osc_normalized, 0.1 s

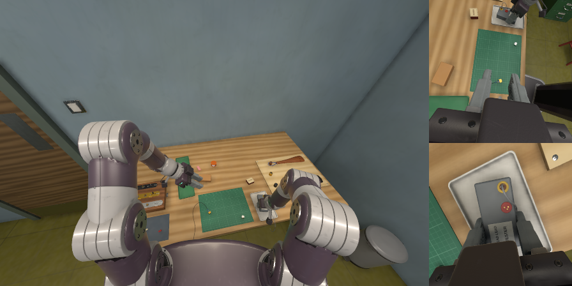R 399 -290 20, 31 -1 -95, -4 -100 0, 49. L 386 79 293, 7 -65 -75, -99 -14 3, 30. Base. Camera 25 1 897, 72 1 -69, 2 -100 0

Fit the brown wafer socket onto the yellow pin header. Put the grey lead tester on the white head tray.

[0.000, 0.000, 0.000, 0.000, 0.000, 0.000, 0.17, 0.000, 0.000, 0.000, 0.000, 0.000, 0.000, 0.36, 0.000, 0.000, 0.000]
